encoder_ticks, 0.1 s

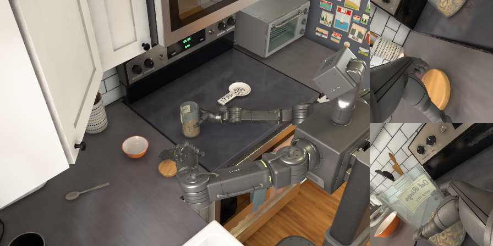R joints 46 5 -56 61 6 -7 116, 660 126 71, 22 96 -18, 97 -22 0, 76, tips 13 -6 104, 18 83 105, 4 82 106, -10 83 103, -23 89 85. L joints 82 66 -106 104 41 -43 46, 549 332 14, 8 20 -98, -97 22 -3, 81, tips 12 18 99, 18 -97 99, 3 -98 101, -10 -99 97, -23 -94 81. Torso joints 784. Camera -360 982 1293, 57 -46 -68, -66 -75 -4
2567,2102,1407,2747,2121,1963,3373,76,13,-6,104,18,83,105,4,82,106,-10,83,103,-23,89,85,2985,2804,841,3234,2519,1554,2574,81,12,18,99,18,-97,99,3,-98,101,-10,-99,97,-23,-94,81,784

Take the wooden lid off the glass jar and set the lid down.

2569,2102,1404,2746,2123,1962,3374,61,13,40,102,17,61,107,4,54,102,-10,79,104,-23,89,85,3017,2819,850,3249,2565,1532,2535,81,12,15,100,18,-97,100,3,-97,101,-10,-97,98,-24,-94,82,784
